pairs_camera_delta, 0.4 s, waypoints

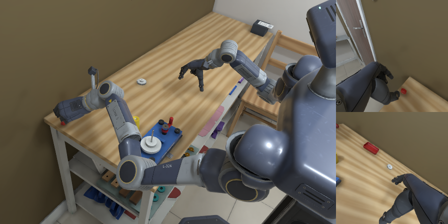R 104 -132 1168, -15 73 66, -75 -52 41, 96, tips 15 -12 123, 23 106 124, 6 106 125, -10 40 66, -21 39 60. L -388 2 989, -48 29 83, 82 -19 54, 23, tips 15 -20 125, 15 -73 125, 6 -44 74, -10 -41 66, -21 -39 59. Base. Camera 820, 15 -73 -66

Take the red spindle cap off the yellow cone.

R: position x=+0 y=+0 z=+0 thumb thumb_x=+0 thumb_y=+0 thumb_z=+0 index index_x=+0 index_y=+0 index_z=+0 middle middle_x=+0 middle_y=+0 middle_z=+0 ring ring_x=+0 ring_y=+0 ring_z=+0 little little_x=+0 little_y=+0 little_z=+0 | L: position x=-1 y=+4 z=+9 rotation rx=-17.1 ry=+5.8 rz=+17.8 grip=+1 thumb thumb_x=+0 thumb_y=+0 thumb_z=+0 index index_x=+0 index_y=+0 index_z=+0 middle middle_x=+0 middle_y=+0 middle_z=+0 little little_x=+0 little_y=+0 little_z=-1 | base forward=+0 left=+0 turn_left=+0.0
